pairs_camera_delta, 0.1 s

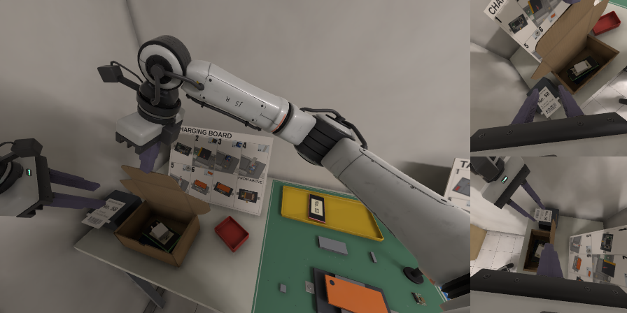R -221 25 392, -46 63 62, 29 -55 78, 0. L -385 107 432, 18 40 90, 61 67 -42, 52. Base. Head -18 35. Camera 1383, 0 -82 -57

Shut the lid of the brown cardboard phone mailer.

R: position x=-4 y=+26 z=+3 rotation rx=-0.5 ry=+0.6 rz=-0.7 | L: position x=-1 y=+0 z=+2 rotation rx=-0.1 ry=+0.0 rz=+0.0 | base forward=+0 left=+0 turn_left=+0.0 | head pan=+0.1 tilt=+0.0
